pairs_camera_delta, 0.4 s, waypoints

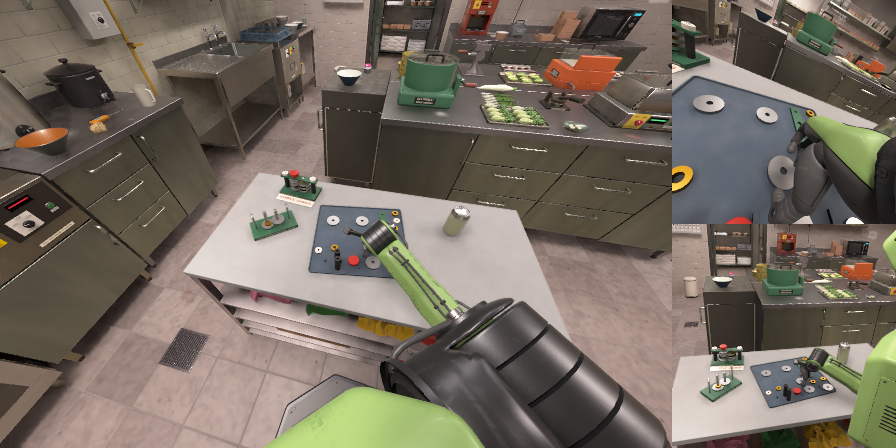R 114 75 763, -14 60 79, 47 -66 58, 35, tips 15 12 112, 15 82 112, 6 44 74, -10 40 65. Head -28 49. Camera 633, 0 -66 -75

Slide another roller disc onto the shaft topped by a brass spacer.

position x=+0 y=+8 z=+10 rotation rx=+0.0 ry=-1.0 rz=-1.1 grip=-9 thumb thumb_x=+1 thumb_y=+6 thumb_z=-5 index index_x=+1 index_y=-7 index_z=-5 middle middle_x=+0 middle_y=+0 middle_z=-1 ring ring_x=+0 ring_y=+0 ring_z=+0
